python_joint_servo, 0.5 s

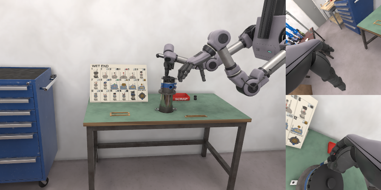R joints 46 3 58 -36 -109 92, 591 -408 288, 0 0 -100, -27 -96 0, 19, tips 16 31 124, 22 65 125, 5 65 125, -12 42 57, -28 40 51. L joints 39 3 105 3 -107 1, 590 285 412, 0 0 -100, -100 0 0, 96, tips 15 12 123, 26 -105 124, 5 -106 125, -16 -106 122, -40 -102 103. Torso joints 518. Base. Camera 900 1314 653, -7 -95 -30, -100 6 4
right.servo_j([0.799, 0.059, 1.007, -0.627, -1.901, 1.613])
right.gripper.move(0.019)
right.move_thumb(0.016, 0.031, 0.124)
right.move_index(0.022, 0.065, 0.125)
right.move_middle(0.005, 0.065, 0.125)
right.move_ring(-0.012, 0.042, 0.057)
right.move_little(-0.028, 0.040, 0.051)
left.servo_j([0.684, 0.050, 1.838, 0.052, -1.876, 0.014])
left.gripper.move(0.096)
left.move_thumb(0.015, 0.012, 0.123)
left.move_index(0.026, -0.105, 0.124)
left.move_middle(0.005, -0.106, 0.125)
left.move_ring(-0.016, -0.106, 0.122)
left.move_little(-0.040, -0.102, 0.103)
torso.move(0.518)
base.move(0.000, 0.000, 0.000)

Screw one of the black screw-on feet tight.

right.servo_j([0.663, 0.071, 1.264, -0.594, -1.761, 1.228])
right.gripper.move(0.022)
right.move_thumb(0.016, 0.029, 0.124)
right.move_index(0.022, 0.066, 0.125)
right.move_middle(0.005, 0.066, 0.125)
right.move_ring(-0.012, 0.041, 0.056)
right.move_little(-0.027, 0.039, 0.052)
